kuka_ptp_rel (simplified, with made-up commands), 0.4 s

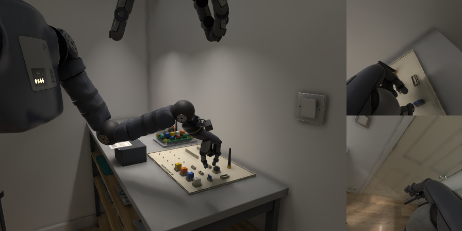R joints 118 73 -77 131 91 -95 58, 400 -270 454, 0 0 -100, 100 0 0, 96, tips 15 -12 123, 21 106 124, 4 106 125, -13 107 122, -28 104 102. L joints 21 12 -24 99 -9 -89 50, 568 191 71, 0 0 -100, -89 -46 0, 10, tips 15 -28 124, 15 -64 125, 7 -44 74, -9 -40 66, -21 -39 60. Torso joints 819. Base. Camera 390 -574 414, 6 97 -21, 100 -6 0

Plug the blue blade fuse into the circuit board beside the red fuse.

R: PTP_REL {A1 -0.02, A2 0.04, A3 0.00, A4 -0.02, A5 -0.01, A6 0.02, A7 -0.05}
L: PTP_REL {A1 -0.06, A2 -0.22, A3 -0.04, A4 -0.39, A5 -0.45, A6 0.11, A7 0.49}
L: GRIP(5.9)
L: SET_thumb({thumb_x -0.3, thumb_y -0.2, thumb_z 0.7})
L: SET_index({index_x -0.2, index_y -0.7, index_z 0.7})
L: SET_middle({middle_x -1.0, middle_y 0.0, middle_z -0.1})
L: SET_ring({ring_x -0.2, ring_y 0.1, ring_z 1.1})
L: SET_little({little_x -1.0, little_y 0.0, little_z 0.2})
